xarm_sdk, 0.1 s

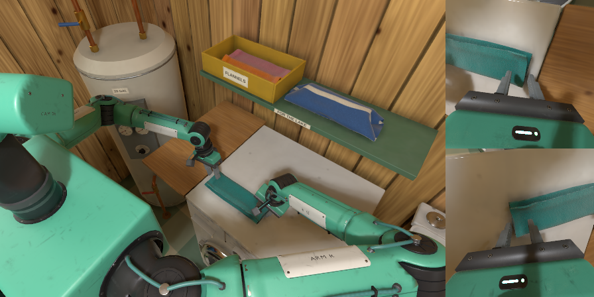R 497 -228 41, 2 25 -97, 11 96 25, 36. L 530 19 42, -3 -26 -97, 12 96 -26, 36. Base. Camera 52 -377 899, 54 39 -75, 56 -83 -3
right.set_servo_cartesian([496.9, -228.3, 41.2, 165.6, -0.2, 173.4])
right.set_gripper_position(276)
left.set_servo_cartesian([530.0, 19.3, 42.0, -164.9, 0.3, 173.1])
left.set_gripper_position(281)
base.move(0.0, 0.0, 0.0)

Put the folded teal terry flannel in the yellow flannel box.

right.set_servo_cartesian([496.9, -228.6, 29.2, 165.6, -0.2, 173.4])
left.set_servo_cartesian([529.9, 18.8, 30.2, -164.9, 0.3, 173.1])
base.move(0.0, -0.1, 0.0)
